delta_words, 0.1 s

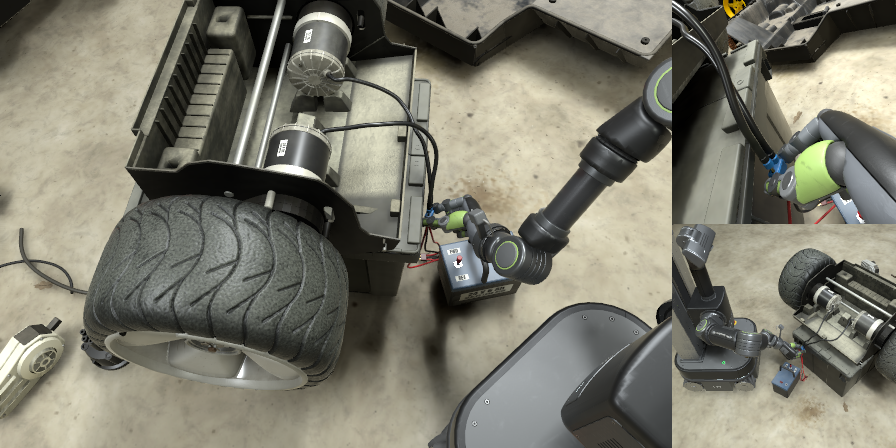R 91 862 472, -85 47 24, 42 31 85, 8, tips 15 32 114, 21 62 112, 7 51 61, -12 48 55, -26 45 51. Camera 1119, -9 88 47, 99 10 0

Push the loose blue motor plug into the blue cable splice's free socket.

R left 2 down 2 tipaway 0 close 8t505526490i501484495m500500500r500500500l500500500
